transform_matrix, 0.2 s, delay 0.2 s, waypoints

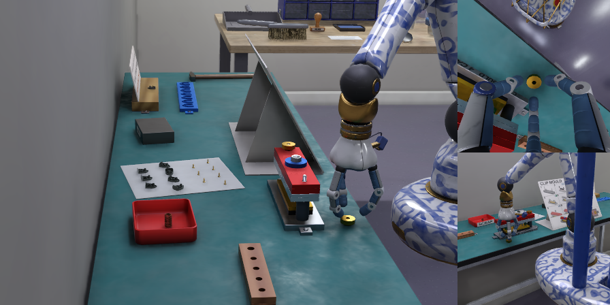R 393 133 39, 1 0 -100, 0 100 0, 42, tips 0 -29 146, 25 14 146, -25 14 146. Base. Camera 948 1368 623, -23 -91 -34, -97 23 2
matrix: -1.000 -0.004 0.007 0.393 -0.004 1.000 0.003 0.133 -0.007 0.003 -1.000 0.039; gripper: 0.042; thumb: 0.000 -0.029 0.146; index: 0.025 0.014 0.146; middle: -0.025 0.014 0.146
base: 0.000 0.000 0.000

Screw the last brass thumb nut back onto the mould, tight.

matrix: -1.000 0.009 0.001 0.393 0.009 1.000 0.003 0.133 -0.001 0.003 -1.000 0.017; gripper: 0.022; thumb: 0.000 -0.020 0.143; index: 0.013 0.007 0.142; middle: -0.012 0.007 0.142
base: 0.000 0.001 0.000
